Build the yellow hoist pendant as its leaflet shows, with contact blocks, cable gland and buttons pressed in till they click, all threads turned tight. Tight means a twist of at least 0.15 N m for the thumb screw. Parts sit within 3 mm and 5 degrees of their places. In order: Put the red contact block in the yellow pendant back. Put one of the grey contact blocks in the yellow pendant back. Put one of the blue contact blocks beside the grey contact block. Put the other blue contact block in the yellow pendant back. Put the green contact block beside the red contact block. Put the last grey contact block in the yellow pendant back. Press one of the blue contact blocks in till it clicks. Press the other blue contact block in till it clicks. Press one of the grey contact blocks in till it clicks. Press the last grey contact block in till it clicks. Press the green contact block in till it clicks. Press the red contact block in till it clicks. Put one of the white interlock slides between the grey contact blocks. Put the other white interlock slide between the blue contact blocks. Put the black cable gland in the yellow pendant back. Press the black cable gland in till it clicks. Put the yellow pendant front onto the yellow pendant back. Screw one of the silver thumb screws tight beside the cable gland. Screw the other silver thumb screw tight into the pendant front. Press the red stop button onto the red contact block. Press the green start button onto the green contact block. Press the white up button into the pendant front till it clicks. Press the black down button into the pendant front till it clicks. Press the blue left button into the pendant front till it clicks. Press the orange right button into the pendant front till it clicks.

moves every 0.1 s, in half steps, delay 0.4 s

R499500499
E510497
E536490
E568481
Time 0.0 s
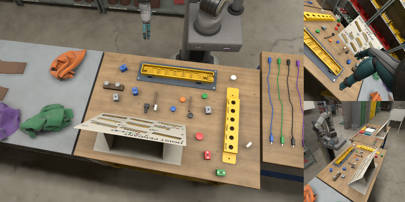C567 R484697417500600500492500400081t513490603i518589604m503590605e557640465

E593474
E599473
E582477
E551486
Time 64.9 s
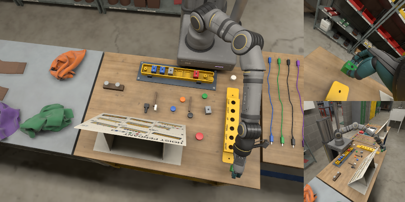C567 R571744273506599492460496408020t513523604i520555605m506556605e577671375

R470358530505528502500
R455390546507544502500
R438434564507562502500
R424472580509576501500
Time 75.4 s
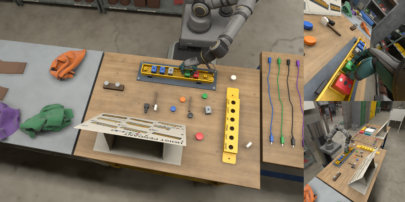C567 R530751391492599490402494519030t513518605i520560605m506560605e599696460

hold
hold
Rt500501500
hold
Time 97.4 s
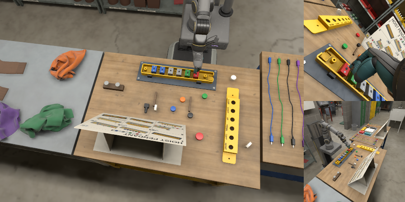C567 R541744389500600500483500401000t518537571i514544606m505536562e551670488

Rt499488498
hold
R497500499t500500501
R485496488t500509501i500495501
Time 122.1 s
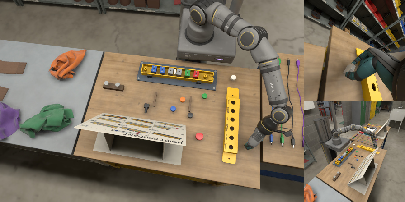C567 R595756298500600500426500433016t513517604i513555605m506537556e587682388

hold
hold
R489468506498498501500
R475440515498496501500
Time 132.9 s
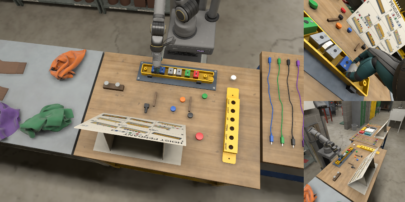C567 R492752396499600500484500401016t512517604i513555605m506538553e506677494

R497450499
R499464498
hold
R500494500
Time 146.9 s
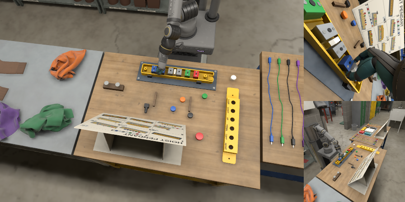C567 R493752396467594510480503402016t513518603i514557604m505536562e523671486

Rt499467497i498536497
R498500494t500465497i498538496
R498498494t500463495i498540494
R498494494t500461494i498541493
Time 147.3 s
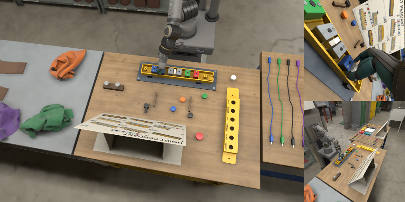C567 R493752396467594510480504402015t513519604i514557604m505536562e523671486

R498488494i498542493
R499478496t500468496i497522500
R499476498t500493499i499502500
R497478499t500522502i502470502m500500497
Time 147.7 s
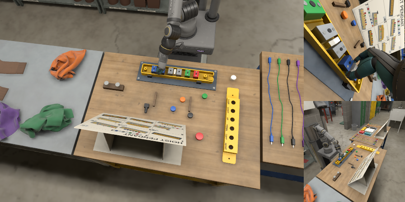C567 R493752396467594511480504402015t513519605i514558605m505536562e522671486

R499486498t500508502i502495501m500500501
Rt500505500i501501500
Rt500505500i500502500
Rt500501500i500493500
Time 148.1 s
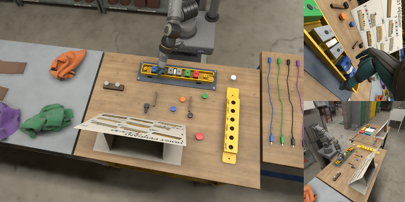C567 R493749396467594509481503402056t513490602i511582604m505536562e522671488

Rt500505500i500488499m500500498
Rt500502500i500499500m501500500
R499496496500502500500t500504500
R494480483499514496500t500499500i500504500m500500501
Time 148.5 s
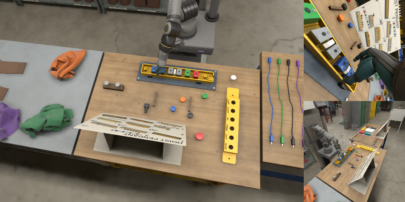C567 R493747396467594508481502402036t513505605i513571605m505536563e521671489

R487462467497530492500t500503500i500502500
R479458444496550489500
R472468425494566487500
R469480414491576486500
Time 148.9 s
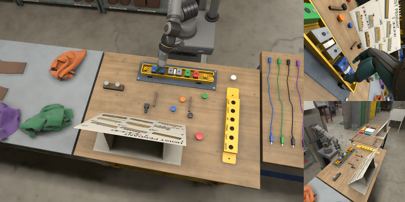C567 R493747396467594509481502402029t513509605i513565605m506536562e521671489

R468488412487580487500
R466494412485582488500
R466498412484582491500
R468502412482580491500e540564364
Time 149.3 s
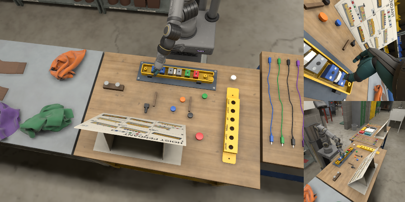C567 R490741388475596514457502410028t513511605i513567605m505536562e526670479

R469506414483580493500
R470512413482580496500
R471522415480580498500
R472542419481574500500
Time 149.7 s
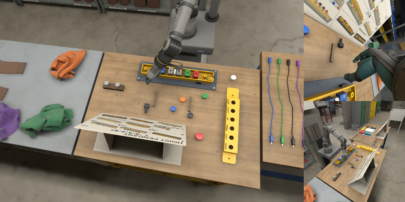C567 R485740373490598516420501440028t513511605i513567605m505536562e537674455

R476562430484566501500
R484570453488544502500
R491564473494524500500
R497542491
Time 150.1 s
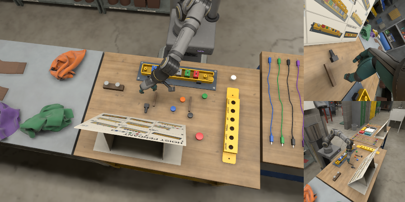C567 R480741359499600508401501483028t513511605i513567605m505536562e539689433

hold
R500506500498500501500
R500500500
hold
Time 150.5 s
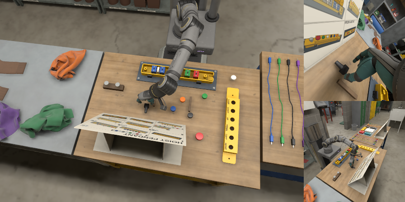C567 R477752349500600501401500514028t513511605i513567605m505536562e532706421

hold
hold
hold
R498498501
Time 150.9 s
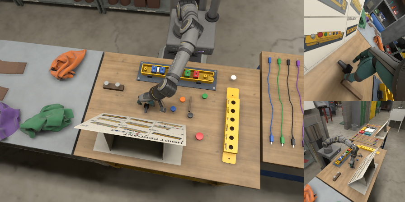C567 R477755349500600500401500515028t513511605i513567605m505536562e533707420

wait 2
R501506502t500505500i500495500
R503512501
R503516501t500505500i500495500
R501516502t500505500i500495500
R500512500t500504500i500496500
R500506500t500504500i500495500
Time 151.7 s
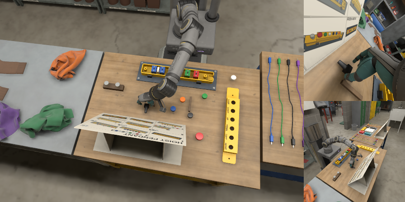C567 R477755349500600500401500515025t513513605i513565605m505536562e533706420

Rt500505500i500495500
Rt500505500
Rt500505500i500495500
Rt500501500i500499500
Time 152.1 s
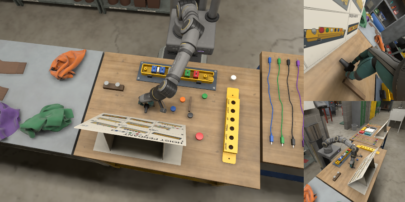C567 R477758349500600500401500515017t513518605i513559605m505536562e533707420

Rt500505499i501495499m500500499
Rt500510497i501490497m500500497
Rt500512496i501488496
Rm500500497
Rt501513496i502487496m500500497
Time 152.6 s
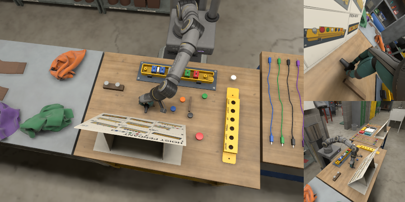C567 R477758349500600500401500515012t513522605i513556606m505536562e533707420

Rt501513497
Rm500500497
hold
R501482502
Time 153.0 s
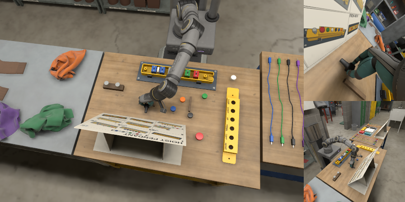C567 R477758349500600500401500515010t513523604i513555605m505537560e533707420

R503452501500498500500m500500498
R520418510499488498500
R550398523499472498500
R585404539501452496500m500501498
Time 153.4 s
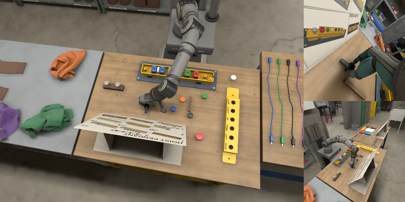C567 R477758349500600500401500515010t513523604i513554605m505537556e533707420

R615430552500436494500
R633462563502426493500
R645486567501420491500
R648498568504418492500
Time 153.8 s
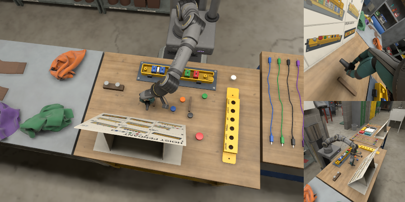C567 R481747350501600500400501509010t513523604i513554605m505537555e536700424

R649502566504418492500
R649502566506418492500
R649502566506420492500
R649502566506420492500
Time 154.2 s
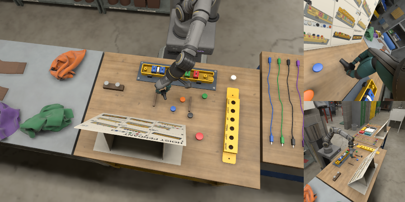C567 R502738359504600500405503469010t513523604i513554605m505538553e545681445

R648504564506420494500
R639512561507422496500
R626526554507430496500
R596540541507446496500t502513497i501488497
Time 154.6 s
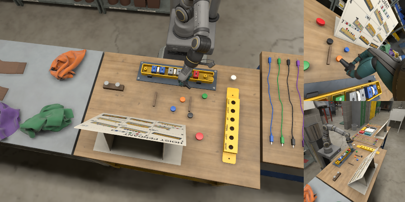C567 R527738371507600505431508428010t513523604i513554605m505538553e538671465

R557548525505468496500
R525542511
R505526503
hold
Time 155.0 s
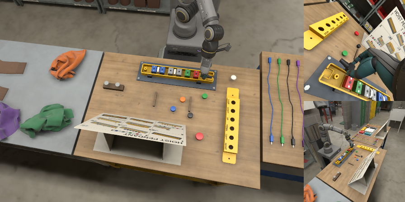C567 R552740381505599511470512405010t513523604i513554605m505538553e532670474

R497504499500500500500
hold
hold
hold
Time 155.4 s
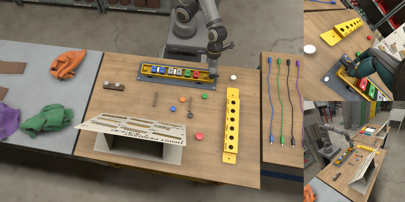C567 R559747384505599513484514402010t513524605i512555605m505538553e533670473

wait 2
R499504503499496498500
R499508504497494499500
R499512504
R501514502
R502516499
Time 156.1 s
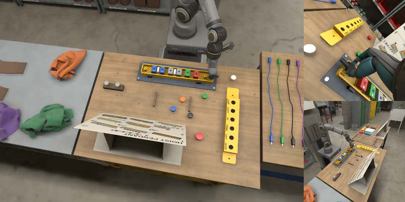C567 R559748384505599513484514402010t513524605i512555605m505538553e533670473

R502514499
R501512497
R499508498
R499504498496500499500
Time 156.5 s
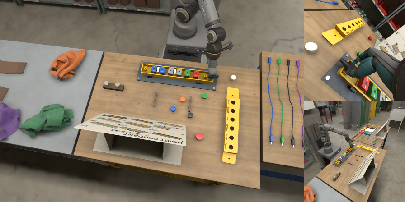C567 R559749385505599512486513402010t514524605i512555605m505538553e532670474

R497502499491500499500t500512497i502487496
R498502501487500498500
R496502501485500494500
R495504504481500487500
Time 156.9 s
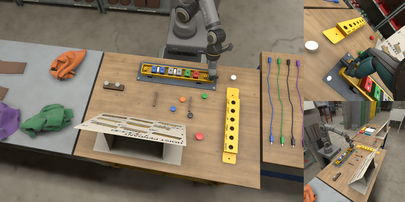C567 R560752385505599512486513402010t514524605i512555605m505538553e534670473

R494504506479500482500
R494504506484500484500
hold
hold
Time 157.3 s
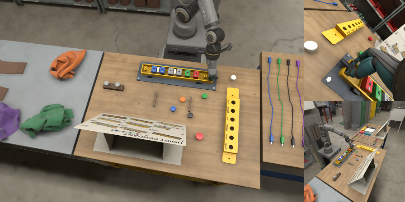C567 R560752385506600506486507401010t513523605i513555605m505538553e532670474

hold
hold
Rt500506498i501493498
Rt499500500i500499500
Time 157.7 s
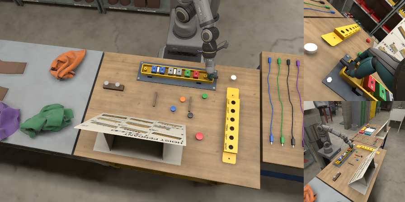C567 R559753385515599496486498401010t513523605i513555605m505538553e528670478

Rt500499500i500501500
Rt500498500i500502500
Rt500498500i500502500
Rt500496500i500502500
Rt500495500i500502500
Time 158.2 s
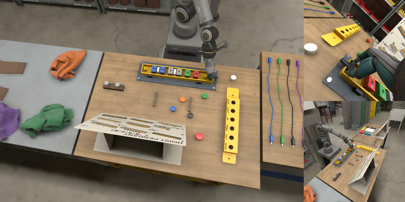C567 R559753385515599496486498401011t513523605i512555605m505538553e528670478

hold
Rt500494500i500503499
Ri500503500
R498498501t500493501
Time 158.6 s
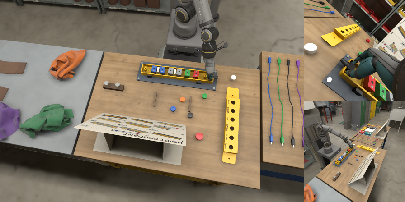C567 R559753385515599496486498401013t513522605i512558606m505538553e528670478

R498492501t500492501
R500484500i500503500
R500474500t500491501i500504500
R500474500i500501500
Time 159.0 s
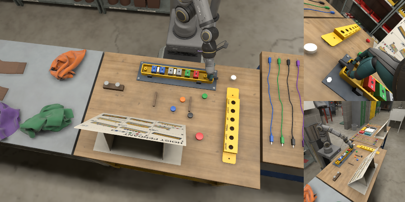C567 R559753385515599496486498401014t513522604i513558605m505538553e528670478

Rt500497500i500499500m500500501
Rt500503500i500498500m500499505
Rt500505500i500498500m500500505
Rt500505500m500500505
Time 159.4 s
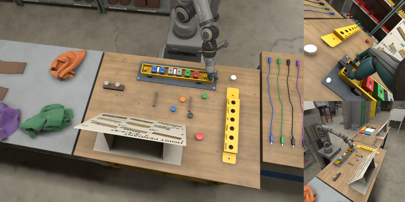C567 R559751385515599496486498401020t513517605i513561605m505538553e527670478

Rm500500505
hold
R498500501m500499503
Rt503502500i500503500m500500502
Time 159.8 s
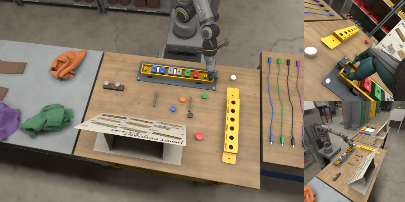C567 R559749385515599496486498401020t513516605i513560605m505537556e526670479

Rt523512498i500516500m499501514
Rt539530488i502537494m498522538
Rt540545474i507549484m497565539
Rt520553463i506544479m499590510
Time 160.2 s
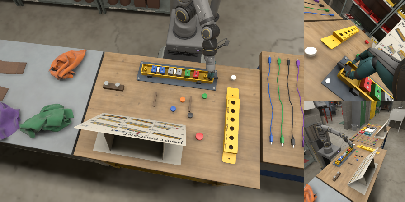C567 R559749385515599496486498401017t513519605i513559605m505536561e526670479

Rt499545466i507523485
Rt488529477i505510492
Rt489513491i502499501m501508494
Rt496497503i496482514m500488509
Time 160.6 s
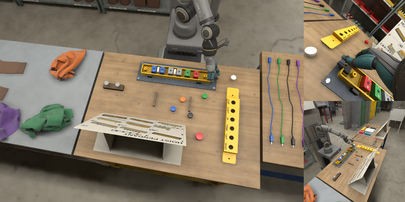C567 R559749386515599496486498401023t556550591i516601597m503571606e526670479

Rt495483511i492454522m500442516
Rt488470511i493434517m501416489
Rt477462504i498441506m502427467
Rt476465496i500464498m502463462
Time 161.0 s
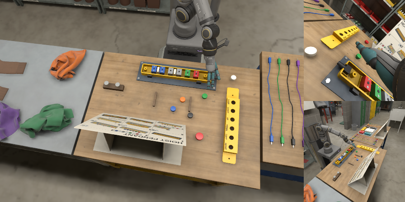C567 R559749386515599496486498401022t549587562i521616587m504626588e526670479

Rt481476494i501486497
Rt490489497m500498493
Rt494495499i500498499m500499495
R499494498501494504500t498499499i500499500
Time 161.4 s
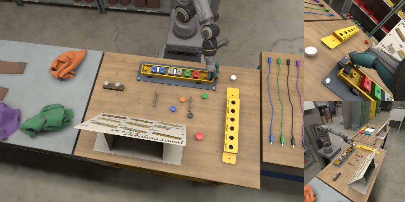C567 R559749386515599496486498401000t533556573i514548607m504540578e526670479

R502484499502480512500t498498499i500499500
R502488499503470520500m500500499
R503504501504464524500
R501516502503470520500
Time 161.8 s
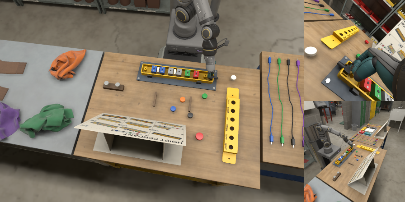C567 R559749386515599496486498401000t519539569i514541605m505536564e526670479

hold
R500508500500492506500
hold
hold
